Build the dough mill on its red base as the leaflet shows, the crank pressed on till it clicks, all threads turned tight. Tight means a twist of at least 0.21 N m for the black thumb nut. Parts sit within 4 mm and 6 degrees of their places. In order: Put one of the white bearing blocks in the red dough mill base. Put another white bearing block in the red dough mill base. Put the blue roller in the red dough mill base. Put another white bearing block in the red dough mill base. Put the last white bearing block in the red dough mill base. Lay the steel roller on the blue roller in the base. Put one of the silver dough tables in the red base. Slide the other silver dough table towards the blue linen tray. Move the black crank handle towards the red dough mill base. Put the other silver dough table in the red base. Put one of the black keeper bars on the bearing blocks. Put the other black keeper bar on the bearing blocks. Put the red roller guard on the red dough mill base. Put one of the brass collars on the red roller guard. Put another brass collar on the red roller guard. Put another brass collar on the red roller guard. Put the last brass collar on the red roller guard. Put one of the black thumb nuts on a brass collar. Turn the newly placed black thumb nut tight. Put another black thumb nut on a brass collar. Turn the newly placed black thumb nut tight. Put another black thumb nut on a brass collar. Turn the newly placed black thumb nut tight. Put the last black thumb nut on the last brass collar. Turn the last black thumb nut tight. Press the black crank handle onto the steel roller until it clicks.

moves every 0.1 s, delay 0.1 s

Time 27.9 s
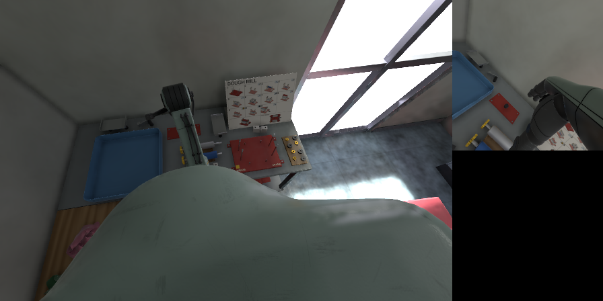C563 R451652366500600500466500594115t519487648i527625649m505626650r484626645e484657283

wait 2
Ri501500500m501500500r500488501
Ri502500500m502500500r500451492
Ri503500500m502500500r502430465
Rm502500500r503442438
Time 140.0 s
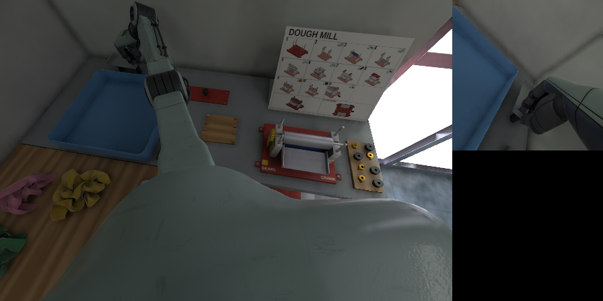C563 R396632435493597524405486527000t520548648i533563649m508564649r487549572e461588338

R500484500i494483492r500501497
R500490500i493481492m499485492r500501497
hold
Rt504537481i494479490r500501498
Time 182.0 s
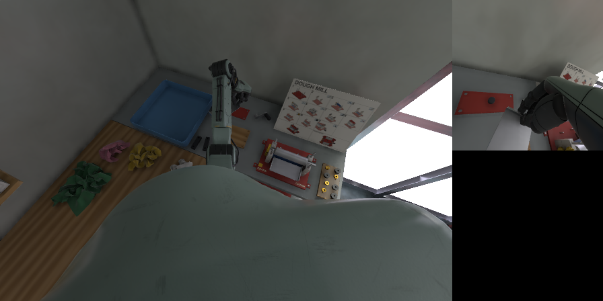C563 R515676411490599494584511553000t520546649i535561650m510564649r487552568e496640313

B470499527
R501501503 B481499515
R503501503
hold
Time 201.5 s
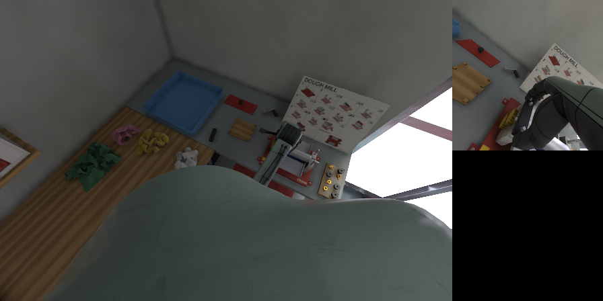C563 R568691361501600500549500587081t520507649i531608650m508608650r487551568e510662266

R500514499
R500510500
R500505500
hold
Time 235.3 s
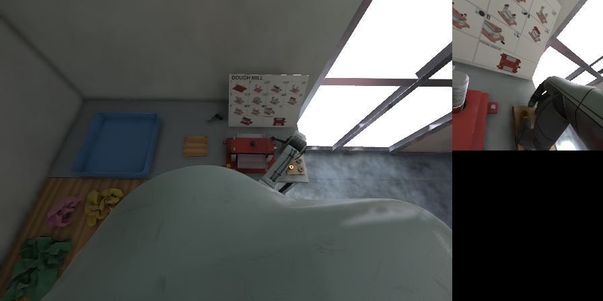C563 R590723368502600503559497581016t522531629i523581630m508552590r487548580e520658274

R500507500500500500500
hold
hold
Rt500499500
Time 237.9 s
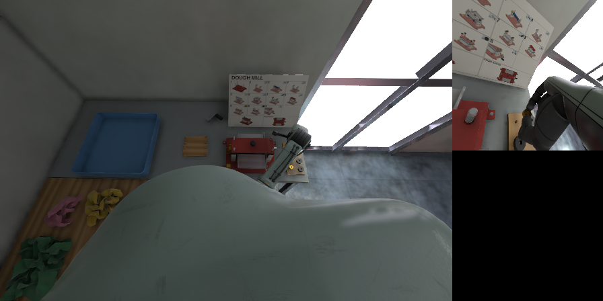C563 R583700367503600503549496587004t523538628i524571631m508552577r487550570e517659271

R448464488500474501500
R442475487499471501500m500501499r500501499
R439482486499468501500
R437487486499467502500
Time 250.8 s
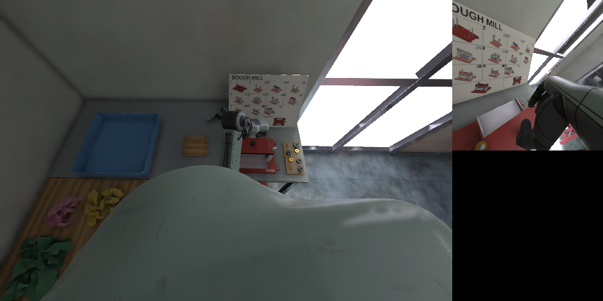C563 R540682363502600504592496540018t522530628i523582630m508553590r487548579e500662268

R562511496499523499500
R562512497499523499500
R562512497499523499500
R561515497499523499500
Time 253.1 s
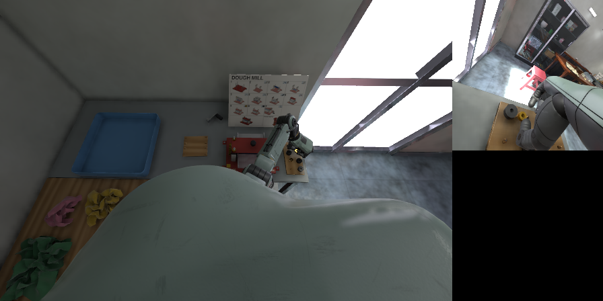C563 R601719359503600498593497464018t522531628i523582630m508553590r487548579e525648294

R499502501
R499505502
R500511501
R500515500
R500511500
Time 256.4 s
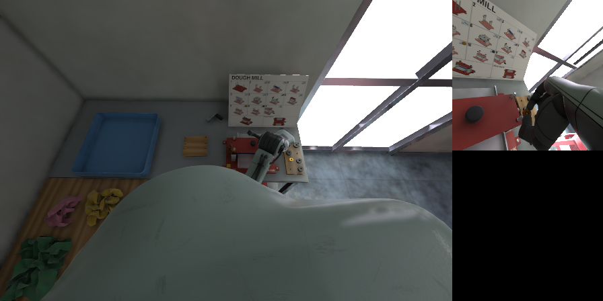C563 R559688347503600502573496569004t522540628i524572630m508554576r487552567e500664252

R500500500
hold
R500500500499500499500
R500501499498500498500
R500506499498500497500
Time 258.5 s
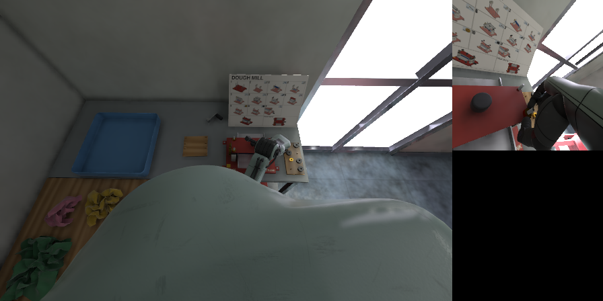C563 R559697347506600500573496569016t522532628i523581630m508553579r487551571e498665250

Ri500502500m500499508r500499506
Ri500499500m500500506r500499506
R500499500i500498500r500498505
R500489500m500501502
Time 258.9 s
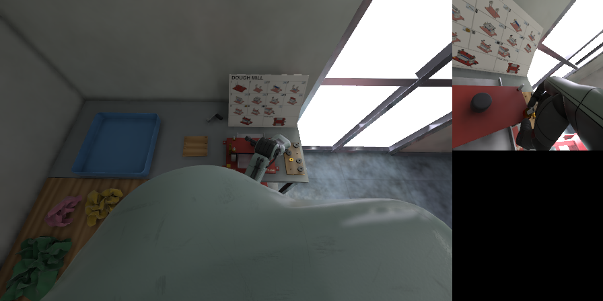C563 R559696347506600500573496569017t522531628i523582630m508552589r487549579e498665250

R501478500
R505479500500499500500
R511487499500498501500
R522504499500496501500
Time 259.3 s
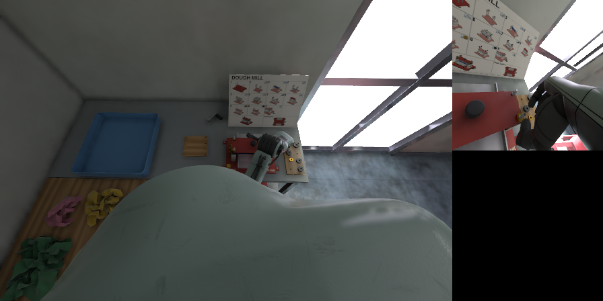C563 R562689347506600501571496570018t522531628i523582630m508552589r487548579e500664253

R533520499500495501500
R541534499501494501500
R545542498501493501500
R544545498501493501500t500501500
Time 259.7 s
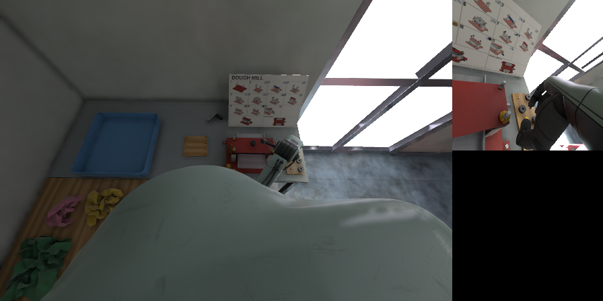C563 R581705346503600501564498577018t522531628i523582630m508553589r487548579e505664256

R540543498501494501500
R529536498501496500500
R517526499501498499500
R507514499501499499500
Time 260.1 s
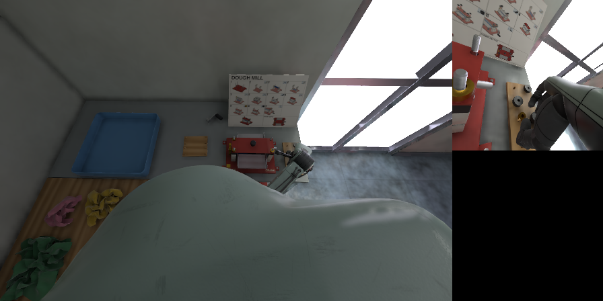C563 R592718346501600502559498581017t522531628i523582630m508553589r487548579e512662260

hold
hold
hold
R499503502
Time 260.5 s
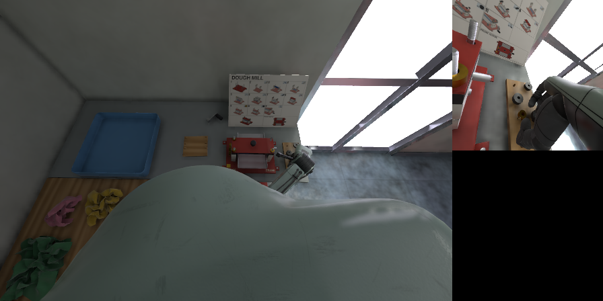C563 R592719346502600503559497581017t522531628i523582630m508553589r487548579e513662260

R499506503
R499511502
R500515501
R500511500
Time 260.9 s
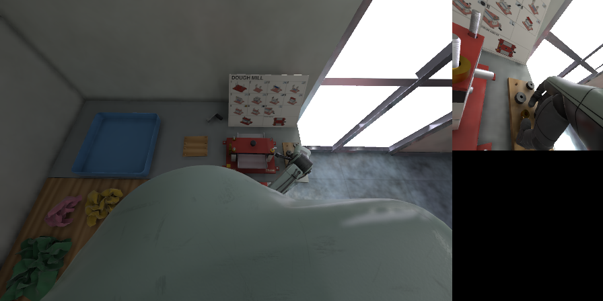C563 R592723346502600502559497581017t522531628i523582630m508553589r487548579e513662261

hold
R500502500t500500501
hold
Rt500501501i500499501
Rt500504501i500496501
Ri500495500
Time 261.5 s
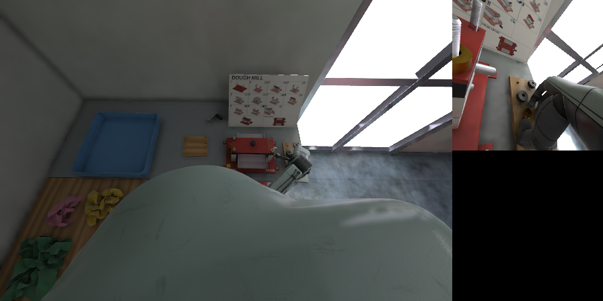C563 R592724347502600503559497581016t522532629i523581631m508553589r487548579e513662261

Rt500504500i501495500
Rt500498500i501495500
Ri500495500
Ri500495500
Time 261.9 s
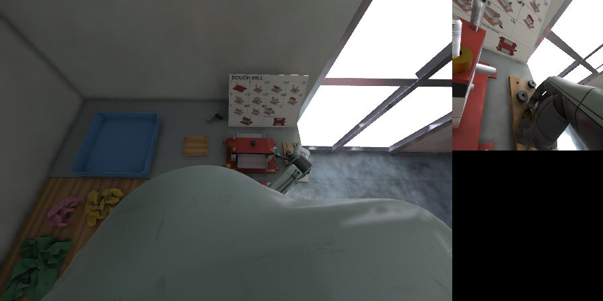C563 R592724347502600503559497581012t522532628i524574630m508553589r487548579e513662261

Ri500495500
Ri500495500
Rt500501500i500499500
Rt500504499i500498498m500500498r500500498
Rt501507498i501496497m500500496r500500496
R499502499i501495497
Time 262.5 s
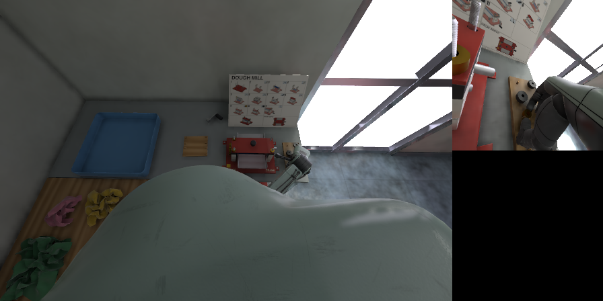C563 R592724347502600503559497581010t522533628i524572630m508553588r487549578e513662261

R499498500t500505499i501493498m500500496r500500497
R499493501t500504498m500500496r500500497
R499486501500498500500t499505497i501492497m500500496r500500497
R497480502500496500500t500506498i501494498m500500496r500501497
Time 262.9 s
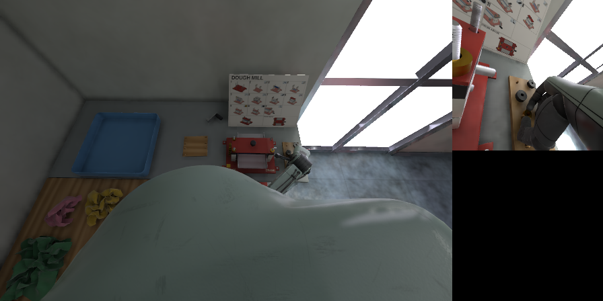C563 R592722346502600503559497581005t523536628i524569630m508553583r487549574e513662260

R490472505500487500500i501493498m500500496r500501497
R481464510500477500500m500500496r500501497
R475462514500469500500m500501497r500501497
R471463517500464500500
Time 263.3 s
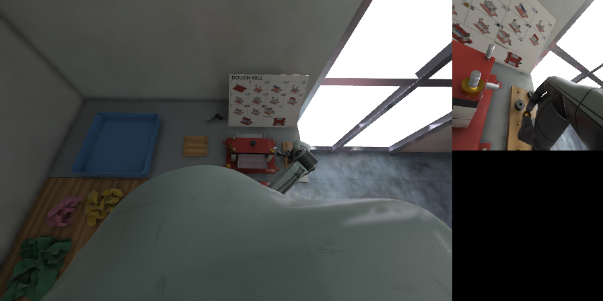C563 R586709350502600503536496593005t522537629i524569631m508553577r487550570e515662262

R469465518500462501500
R469467518499462502500m500501499r500502499
R469469518499462502500
R470473517500462501500
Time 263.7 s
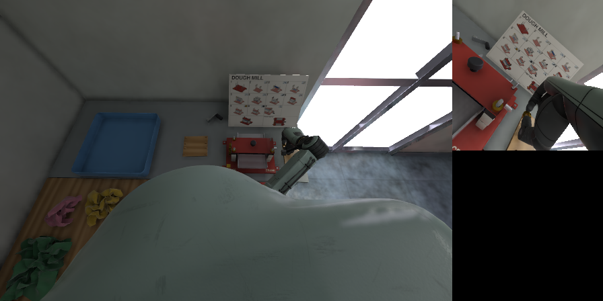C563 R570692359500600503473497596006t522537629i524569631m508554576r487552568e523658272

R472479516500465501500
R476487514499470502500
R484498509499479502500
R490506506500488501500
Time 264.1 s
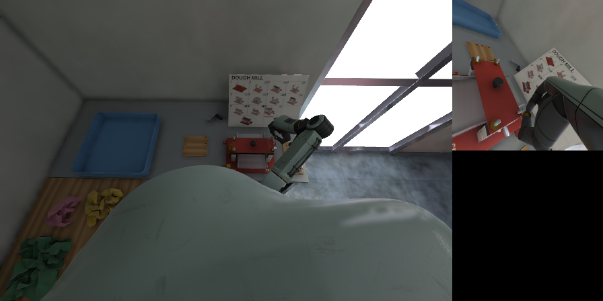C563 R561686364499600502437497577006t522537629i524569631m508555576r487552568e529652282

R495506502500494501500
hold
R500500500
hold
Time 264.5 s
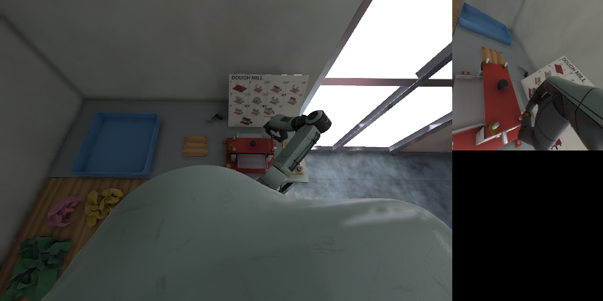C563 R559688365498600502431497572006t522537629i524569631m508555576r487552568e529652283

hold
R499500501495501501500
R499501502490501502500
R499502502488500503500
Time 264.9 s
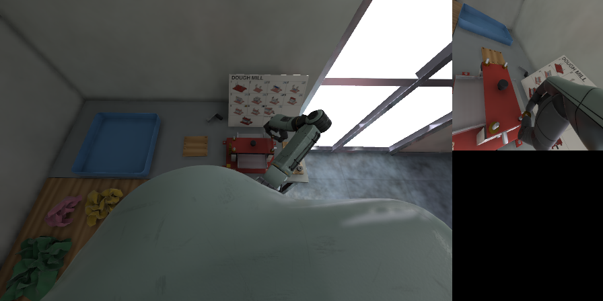C563 R559688365497600497431500573006t522537629i524569631m508555576r487552568e531650286

R499502502488500503500
R499502501489500503500
R499503501490500503500
R499510501493500502500
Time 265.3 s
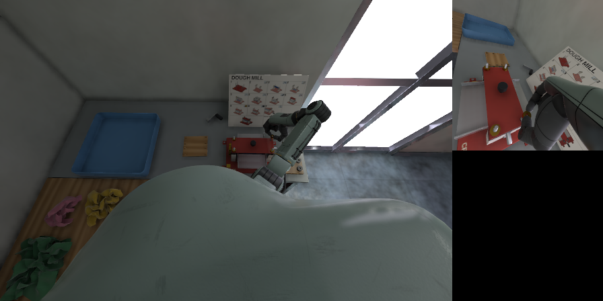C563 R558689365492598479431509572006t522537629i524569631m508555576r487552568e535644293

R500515500
R500515500
R500512500
R500507500501500499500
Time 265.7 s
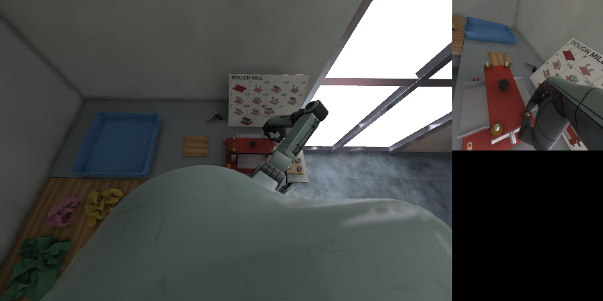C563 R558695365490596475431511571006t522537629i524569631m508555576r487552568e535644294

hold
R500502500
hold
Rt500504498i501495498
Rt500501499i500498499
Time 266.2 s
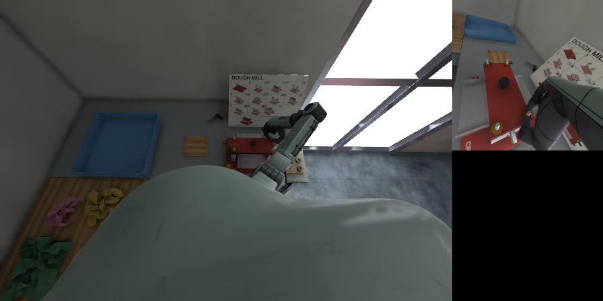C563 R558696365491597476431511571006t523537629i524569631m508555576r487552568e535644294

Rt500499500i500501500
hold
Rt500498500i500501500
Ri500502500
Rt500496500i500503500
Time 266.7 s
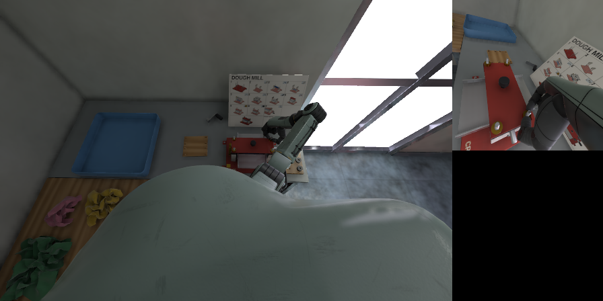C563 R558696365491597476431511571008t523535629i524570631m508555576r487552568e534644293

Rt500493500i499508500m500499504r500498503
Ri499509500m500498508r500497507
Rt500498500m500498509r500497508
Rt499502500m500499508r500499507
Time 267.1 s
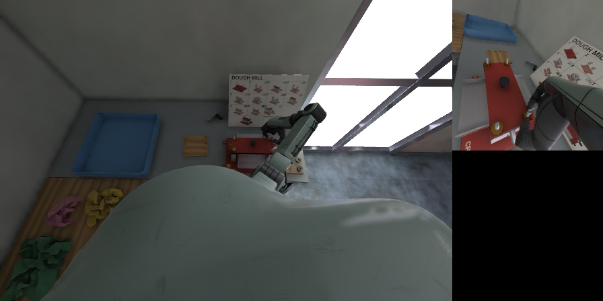C563 R558696365491597476431511571018t523528629i523579631m508552583r487549574e534644293

Rt500503500m500500506r500499505
R500498500t500503500
R500486500r500500502
R500476500
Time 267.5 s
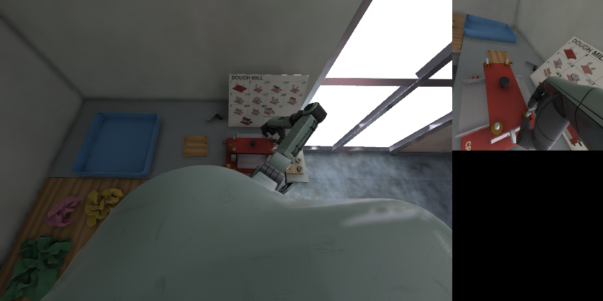C563 R558694365491597476431511571015t522532629i523580631m508552589r487548579e535644293

R500483500
hold
Rm500500501
hold
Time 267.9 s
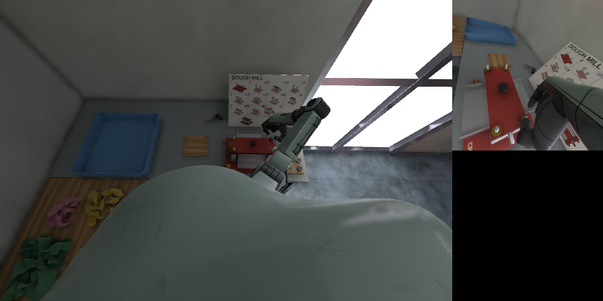C563 R558689365491597476431511571015t523532629i523580631m508552590r487549580e535644294

hold
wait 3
R499500499
hold
hold
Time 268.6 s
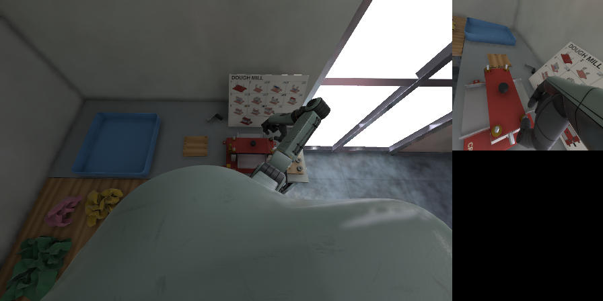C563 R558689364491597476431511571015t523532629i523580631m508552590r487549580e535644294

hold
Rt500499501i499502502
Rt500492510i499511512m499501513
Rt500476519i501527519m498517540
Rt501464517i503537514m499543554
Rt499466508i507530505m501566542
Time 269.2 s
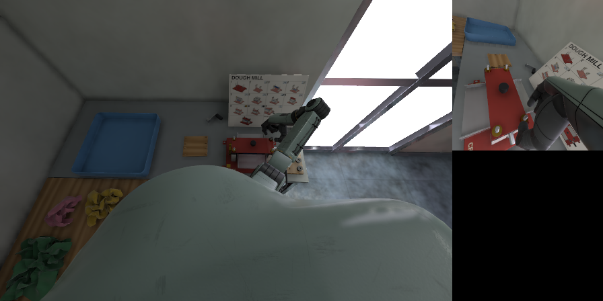C563 R558689364491597476431511571046t523516645i523602648m506560620r487549580e535644294

Rt497480501i507515500m502550518
Rt497491498i505505499m501531502
Rm501513500
hold
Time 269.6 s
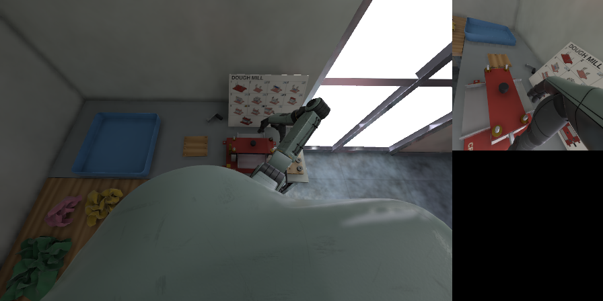C563 R558689364491597476431511571115t520488648i530623650m508622650r487549580e535644294

Rm500502500
hold
R501496500t500508502i500499500m500497500
R503487500500501500500t500511502i500496500m500494500
R508482501501503500500t500513501i500493499m500491500
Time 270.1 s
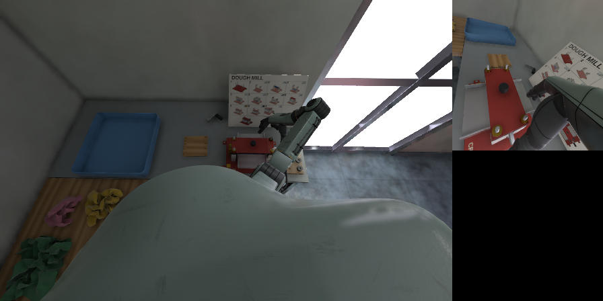C563 R558688364491597476431511571111t520491648i530619651m508624650r487549580e535644294

R519489501503508499500t500512500i501495498m500490500
R532502501505513498500t500510500i501496498m500490500
R543516502507517496500t500509500i500496499m500489500
R550527503507520495500t500510500i500493500m500489500
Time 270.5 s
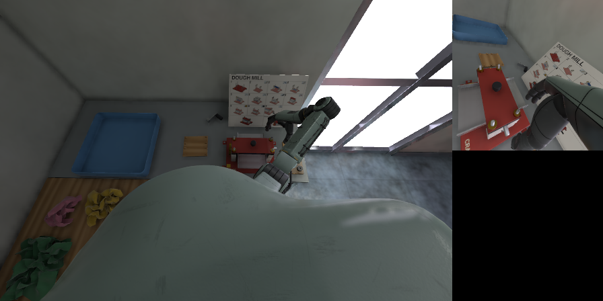C563 R569686366490598483443508582086t520506649i531611650m508611650r487549580e539643291

R551534504507520494500t500510500i500490500m500489500
R549536504507520493500t500509500i500489500m500490500
R545537503507519493500t500509500i500489500m500489500
R538535502506516493500t500508500i500489500m500489500
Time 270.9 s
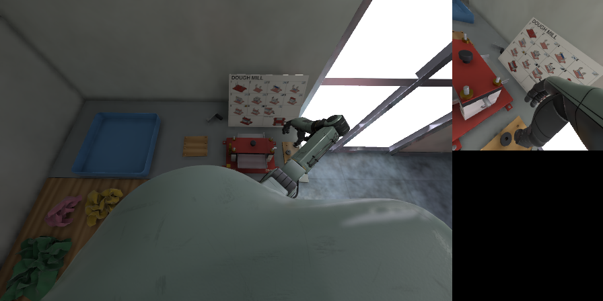C563 R593703368495600496474503597058t520519649i531597650m508596650r487549580e544643286

R526529501504510494500t500508500i500490500m500489500
R515521501502506496500t500502500i500494500m500495500
R506510501t500503500i500495500m500496500
Rt500501500i500499500
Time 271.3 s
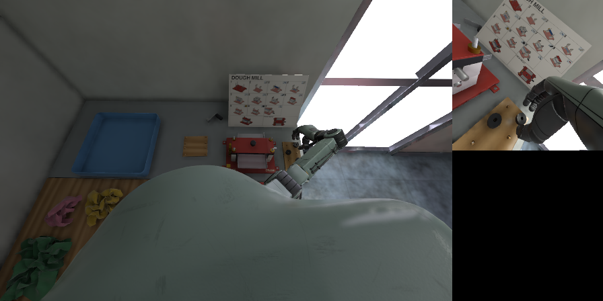C563 R601712368499600499485500599043t520525649i531588650m508586650r487549580e545642286

Rt500513497i499494499m500493498r500500498
Rt500502500i500498500m500499500r500499500
R500501501t500498500m500501500r500500501
R499503503t500495501
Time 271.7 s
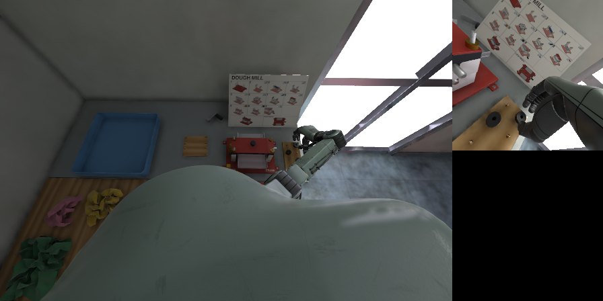C563 R602712368500600500485500599032t520532648i530584650m508582649r487548579e545643286

R499505505
R499509503
R500512501
R499512500
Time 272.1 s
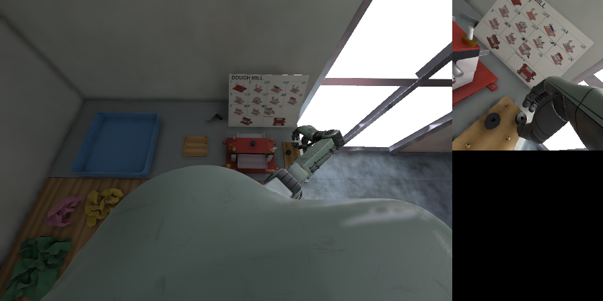C563 R601716370500600500484500599037t520528649i531584650m508584650r487549580e546641287

R500509500
hold
R500500500501500499500
hold
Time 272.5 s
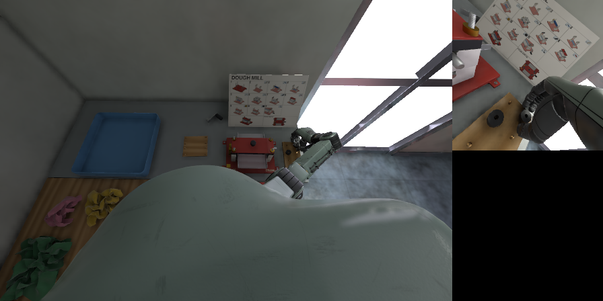C563 R601718370501600500484500599037t520528649i531584650m508584650r487549580e546641287

hold
Rt500503500i500498500m500498500
Rt500506500i500495500m500495500
Ri500495500
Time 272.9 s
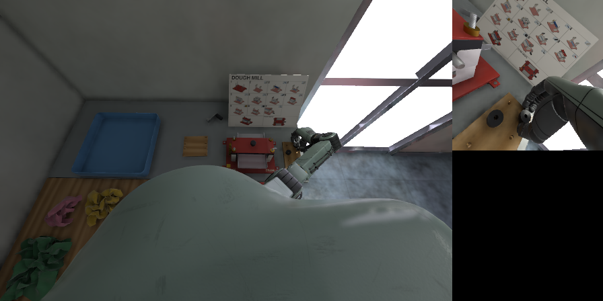C563 R601718370501600500484500599030t520532649i531581650m508581650r487549580e546641287

Rt500505500i500495500m500496500
Rt500504500i500495500m500496500
Rt499500500i500498500m500499500
Rt500505498i500498499m500499499r500500499
